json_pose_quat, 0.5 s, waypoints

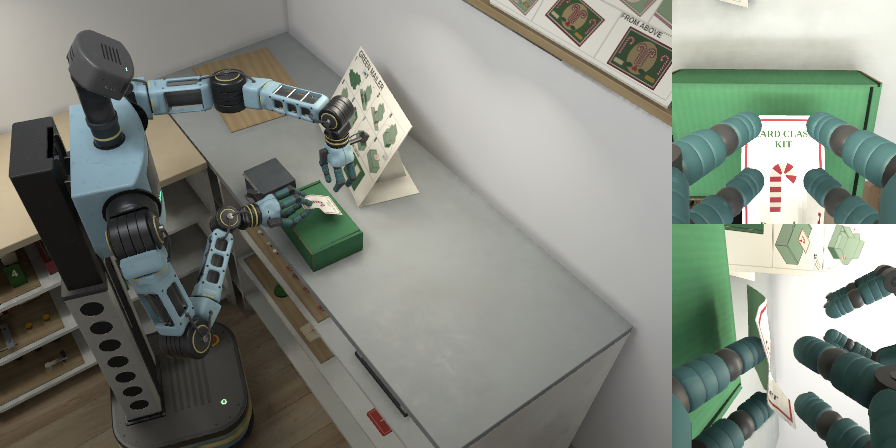R 470 -24 162, 95 23 -22, 22 5 97, 14, tips 19 -17 131, 19 13 131, -19 14 131, -19 -13 131. L 573 2 192, 0 0 -100, 24 -97 0, 24, tips 19 20 131, 19 -20 131, -19 -20 131, -19 20 131. Base. Camera 237 -1227 1394, 17 66 -73, 96 -28 -2
{"right": {"position": [0.470, -0.024, 0.162], "rotation": [0.383, 0.485, 0.614, 0.491], "gripper": 0.014, "thumb": [0.019, -0.017, 0.131], "index": [0.019, 0.013, 0.131], "middle": [-0.019, 0.014, 0.131], "ring": [-0.019, -0.013, 0.131]}, "left": {"position": [0.573, 0.002, 0.192], "rotation": [0.001, -0.993, -0.120, -0.001], "gripper": 0.024, "thumb": [0.019, 0.020, 0.131], "index": [0.019, -0.020, 0.131], "middle": [-0.019, -0.020, 0.131], "ring": [-0.019, 0.020, 0.131]}, "base": [0.000, 0.000, 0.000]}

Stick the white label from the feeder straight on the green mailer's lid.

{"right": {"position": [0.474, -0.025, 0.145], "middle": [-0.019, 0.014, 0.130]}, "left": {"position": [0.571, 0.001, 0.165], "rotation": [0.004, -0.992, -0.120, -0.028], "index": [0.019, -0.021, 0.131]}}
